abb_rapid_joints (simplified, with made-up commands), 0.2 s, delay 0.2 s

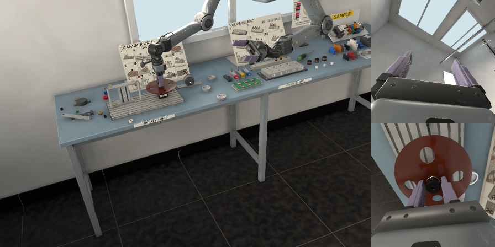R joints 26 2 1 58 -15 -84 -150, 568 -252 935, -1 0 -100, -29 -96 0, 39. L joints -37 9 6 126 0 17 36, 423 290 1241, 96 -6 28, 18 90 -40, 94. Torso joints 662. Base. Camera 1471 1436 1871, -44 -71 -55, -81 57 -9
T_ROB_R: MoveAbsJ [25.9,2.1,1.0,57.8,-14.9,-84.2,-150.4], v10, fine, tool0;
T_ROB_R: g_MoveTo 38.6;
T_ROB_L: MoveAbsJ [-37.3,8.9,5.8,126.1,0.0,17.2,35.7], v10, fine, tool0;
T_ROB_L: g_MoveTo 94.0;
Set_torso [662.2];
Set_base [0.0,0.0,0.0];

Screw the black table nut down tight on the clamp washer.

T_ROB_R: MoveAbsJ [26.0,2.1,0.9,57.7,-14.7,-84.1,-150.1], v10, fine, tool0;
T_ROB_R: g_MoveTo 0.0;
Set_base [0.1,0.1,0.0];
